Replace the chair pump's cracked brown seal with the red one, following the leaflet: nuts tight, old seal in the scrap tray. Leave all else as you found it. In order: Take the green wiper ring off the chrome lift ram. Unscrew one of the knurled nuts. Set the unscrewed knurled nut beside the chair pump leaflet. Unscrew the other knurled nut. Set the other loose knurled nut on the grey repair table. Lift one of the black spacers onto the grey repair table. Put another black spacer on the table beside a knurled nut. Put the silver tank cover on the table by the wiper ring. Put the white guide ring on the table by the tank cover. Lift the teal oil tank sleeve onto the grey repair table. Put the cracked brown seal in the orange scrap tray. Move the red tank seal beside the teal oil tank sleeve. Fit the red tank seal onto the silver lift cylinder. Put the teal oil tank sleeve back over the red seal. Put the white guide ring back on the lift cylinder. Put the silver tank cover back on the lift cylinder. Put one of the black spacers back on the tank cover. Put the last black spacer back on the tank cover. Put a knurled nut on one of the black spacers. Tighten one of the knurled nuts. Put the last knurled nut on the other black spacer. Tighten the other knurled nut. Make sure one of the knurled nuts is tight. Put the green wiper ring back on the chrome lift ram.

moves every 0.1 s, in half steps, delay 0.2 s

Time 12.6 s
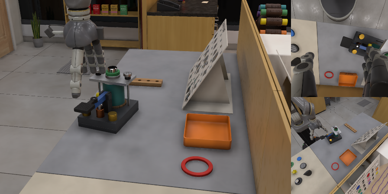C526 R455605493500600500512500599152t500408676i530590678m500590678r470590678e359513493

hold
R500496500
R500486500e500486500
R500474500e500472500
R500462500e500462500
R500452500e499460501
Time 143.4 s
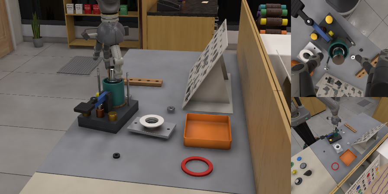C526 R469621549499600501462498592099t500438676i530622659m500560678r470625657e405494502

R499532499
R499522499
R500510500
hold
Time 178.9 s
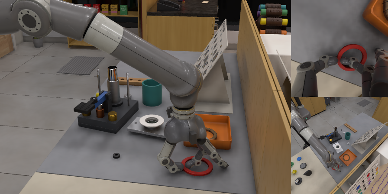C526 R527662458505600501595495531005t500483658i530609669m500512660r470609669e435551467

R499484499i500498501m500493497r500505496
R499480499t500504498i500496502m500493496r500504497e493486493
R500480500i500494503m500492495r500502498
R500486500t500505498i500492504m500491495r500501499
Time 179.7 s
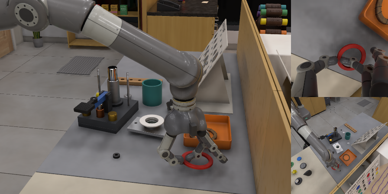C526 R527656458505600501595495531005t500483658i530599674m500512661r470605672e434547467

Ri500497501
R498492507501504499500
R495476524501510499500
R491462546500518500500
R485456570499526501500
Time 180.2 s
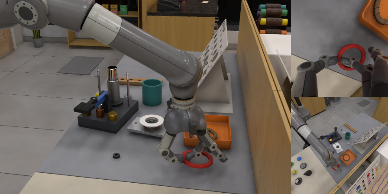C526 R527655459505600502596495528005t500483658i530594676m500512661r470605672e434546467

R482456584499530501500
R481458590500530500500
R481460590500530500500
R480460591501530501500
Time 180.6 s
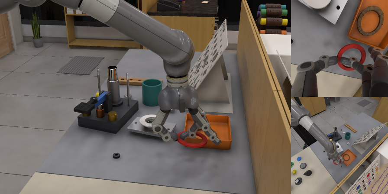C526 R524645475505600500600495508005t500483658i530594676m500512661r470605672e432534474

R480462591501530501500
R480464591500530500500
R480470594500530500500
R479476597501530501500
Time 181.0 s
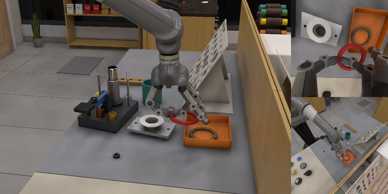C526 R519637495506600499599494484005t500483658i530594676m500512661r470605672e428523486

R479484597501530501500
R479490597499530501500
R479494599499530501500e494498554
R479498599500530500500e495502551
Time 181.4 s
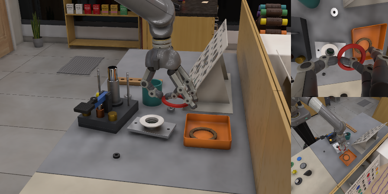C526 R514632516505600498592495461005t500483658i530594676m500512661r470605672e425517499

R479500597500530500500
R479500597500530500500
R479500599500530500500
R479500597500530500500
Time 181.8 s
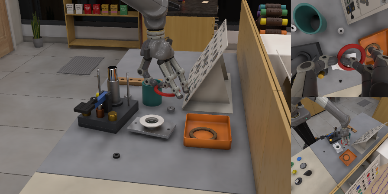C526 R510632538504600497580495440005t500483658i530594676m500512661r470605672e423517512

R479500597501530499500
R478500595501530499500
R480500588500528500500
R485500576500524500500
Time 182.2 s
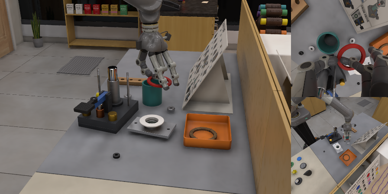C526 R505632560503600496563495423005t500483658i530594676m500512661r470605672e421520525

R487500560500518500500
R491498543501514499500
R494500527501508499500
R498500513
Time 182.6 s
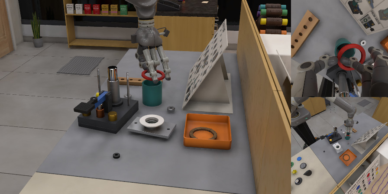C526 R501632576503600495549494413005t500483658i530594676m500512661r470605672e419525535

hold
Rt500504498m500490494r500503498
R499498499
hold
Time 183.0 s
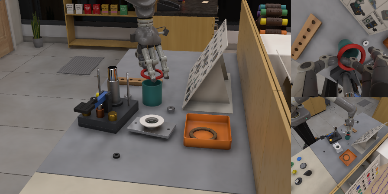C526 R501632579503600496547495412005t500483658i530594676m500512661r470605672e419526537

hold
R500506500497502497500
R499514499495502494500
R497520500490500492500
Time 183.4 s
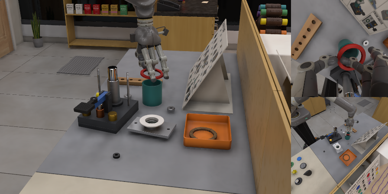C526 R501632578503600495547494412005t500483658i530594676m500512661r470605672e419526537

R497520500492498491500
R499524501495500494500
R500526500496500496500
R501524499
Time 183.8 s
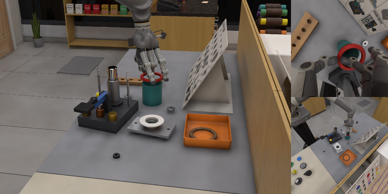C526 R501636579509599490546487412005t500483658i530594676m500512661r470605672e417526540

R500516500
R499506499
hold
hold
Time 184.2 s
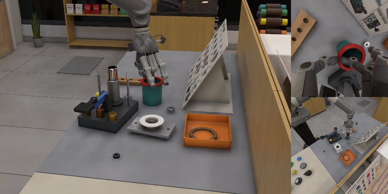C526 R501641579510599489546485413005t500483658i530594676m500512661r470605672e417528542

R500500500
Rt500503499m500492495r500502499
Rt500501500m500497499r500501499
Rt500499500m500501500r500499500
Rt500498500m500502500r500499500
Rt500496500m500504500
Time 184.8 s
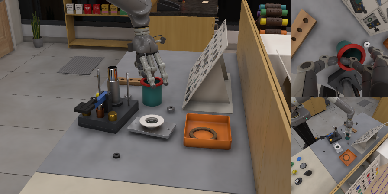C526 R501641578510599489546485413005t500483658i530594676m500512661r470605672e417528542

Rt500495500m500505500r500501500
Rt500489501i500513493m500513500r500510493
Rt500492500i500517491r500514490
Ri500521487m500507500r500508494
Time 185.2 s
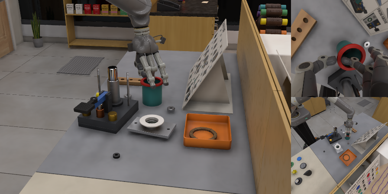C526 R501641578510599489546485413014t500479658i530595676m500516661r470606671e417528542

Rr500514489
Ri500510493r500510491
Ri500506496m500500499r500508493
R500498500i500505497r500505496
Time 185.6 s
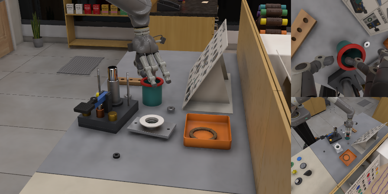C526 R501641578510599489546485413030t500472658i530617663m500525661r470618663e417528542

R500490500i500504497
R500478500r500505496
R499470499i500501499
R499470499i500502498
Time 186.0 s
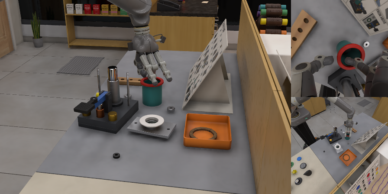C526 R501640579510599489546485413030t500472658i530624658m500525660r470622659e417528542

R500482500i500503497
Rr500502498
R500500500
hold
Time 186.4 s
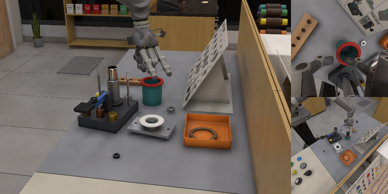C526 R501635578510599489546485412030t500472658i530622659m500525660r470623659e416525541

R500498500501500499500t500496500m500505500
R500498497505504493500t500490502m500513505
R499498493509508486500t500487510m500520518
R499498493512510481500t500474517m500520515
R499496493512512478500t500472514m500525510
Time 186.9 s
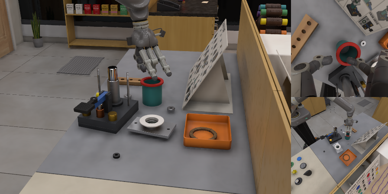C526 R501634578513599491544486411044t500466659i530622659m500534664r470623659e415523541

R497496494514514477500m500517503
R499496493513514475500
R499496490511512474500
R499498493511512474500t500499499
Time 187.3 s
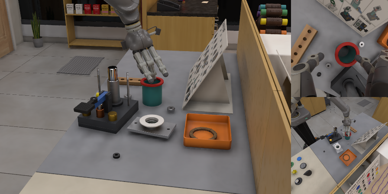C526 R501634577529596499533489406101t500437677i530622659m500561678r470623659e409514539

R499498493511512474500
R499498493508512474500t500499500
R497498494508512474500
R497500494508512474500
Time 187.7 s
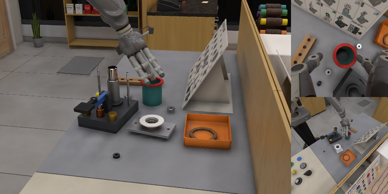C526 R501633575548588503522492403104t500436676i530622659m500562678r470623659e401508543

R499500493507512472500
R500500494504512472500
R500498494504512472500
R500498494503512470500
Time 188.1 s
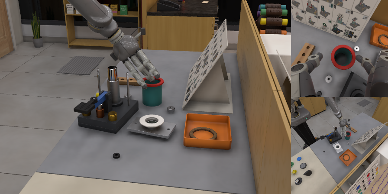C526 R501633574562578504513495401104t500435676i530622659m500562678r470623659e389510556

R500500494503512470500
R502500496503512470500
R502500496500512470500
R502500496500512470500
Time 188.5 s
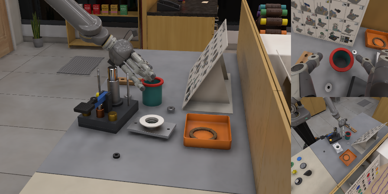C526 R502632572579562500502498400104t500435676i530622659m500562678r470623659e373524574

R500500494500512470500e426630553
R500502494499512472500e429636540
R500502494497512473500e438634527
R500504497496510477500
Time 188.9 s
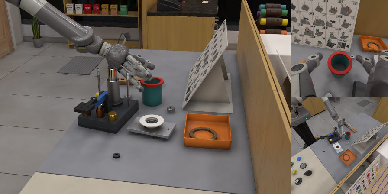C526 R502631571589546494494499400104t500435676i530622659m500562678r470623659e358547587

R500504497497506484500
R500504497499504487500
hold
hold
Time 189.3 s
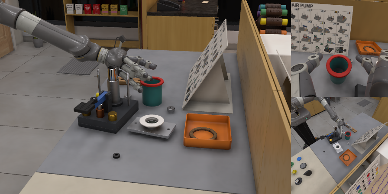C526 R503631570594530487487500401104t500435676i530622659m500562678r470623659e347571591

hold
hold
hold
R501514499499500499500
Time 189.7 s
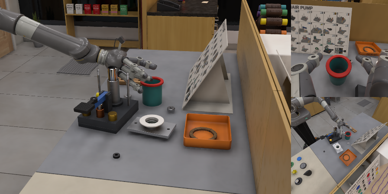C526 R503631570595528487486500401104t500435676i530622659m500562678r470623659e345577591

R500528497
R500532497
R500528497
R500522500
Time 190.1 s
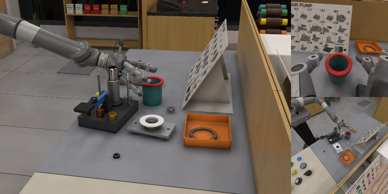C526 R503635570595527486486500401104t500435676i530622659m500562678r470623659e345581590

R500514500
R500506500
hold
hold
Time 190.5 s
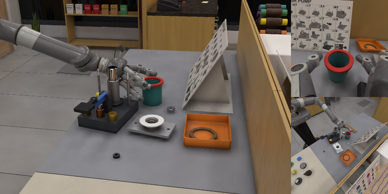C526 R503639570595527486486500401104t500435676i530622659m500562678r470623659e345587589

hold
Rt500509500i500502498m500491500r500502498
Rt500513500m500488500
Rm500489500
Ri500503497m500495500
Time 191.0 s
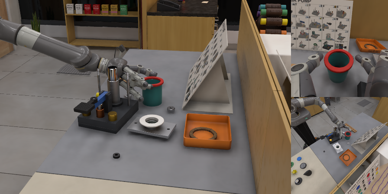C526 R503639570595527486486500401096t500439676i530622660m500558678r470622659e345587589

Rt500496500m500495500r500502498
Rt500499500i500500499m500489499r500499500
Rt500504500i500496503m500484499r500495504
Rt500508500i500494505m500487499r500493505
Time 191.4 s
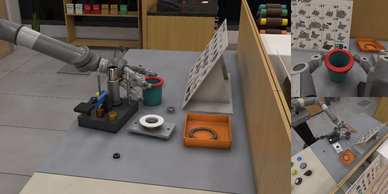C526 R503639570595527486486500401088t500442676i530621661m500553678r470621660e345587589

R500492500t500513500i500494504m500485499r500494504
R500480500i500496503r500496503
R500458500i500497502
R500434500i500495503m500484498r500501499
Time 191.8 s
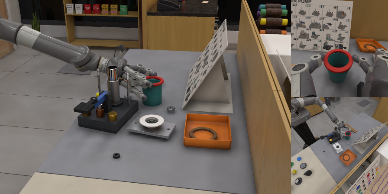C526 R503638570595527486486500401085t500442676i530611668m500550678r470608670e345586590

R499416499i500497502
R500406500500502500500i500496502
R501412499500510500500i500496502
R500432500500522500500
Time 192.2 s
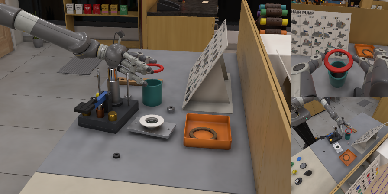C526 R503623570595527486486500401084t500443676i530607671m500550678r470604673e345572591

R494446503500530500500i500496502e480572499
R489450502499534499500i500495502e489574497
R482452495499536499500e499558496
R474460489500536500500i500496502r500505497e507544496
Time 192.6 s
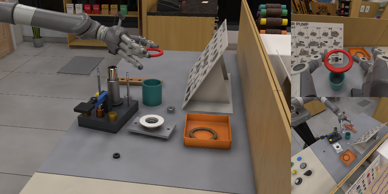C526 R502608570591528470469499405084t500443676i530602673m500550678r470603673e341573591

R467472484500536500500i500496502e510534496
R460484480499536499500
R457494477499536499500
R457502477499536499500
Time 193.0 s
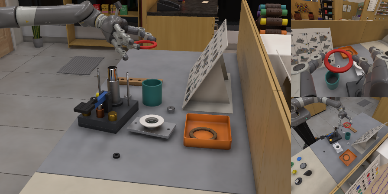C526 R495600566580528447445499417084t500443676i530596676m500550678r470607671e342582590

R457506477500536500500
R457512474500538500500
R459516475499538501500
R460522477499536501500
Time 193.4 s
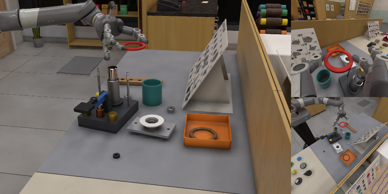C526 R486600561566528430427500431084t500443676i530595676m500550678r470608670e344586590

R462524475500536500500
R463528477500536500500
R467528478500534500500
R473526482500530500500
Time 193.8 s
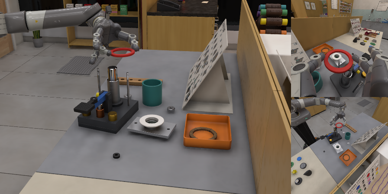C526 R476604555542528413410500456084t500443676i530595676m500550678r470608670e350587589

R477522483499526501500
R482518486499520501500
R489514491500512500500
R494506497500506500500
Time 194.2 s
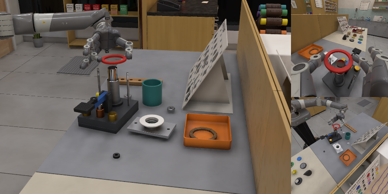C526 R470609552525527407403500474084t500443676i530595676m500550678r470608670e358588588

hold
hold
hold
hold
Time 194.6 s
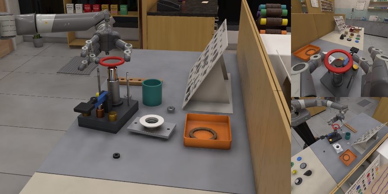C526 R468610551520527406402500480084t500443676i530595676m500550678r470608670e360588588

R499522496
R500548494
R502570496
R500584497e507520493
R499590499e513506496
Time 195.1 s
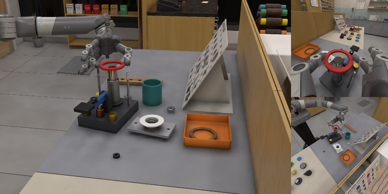C526 R468615550520527406402500480084t500443676i530595676m500550678r470608670e360591587

R499586501e516500497
R500576500e519500497
R500566500e521496497
R500554500e519496497
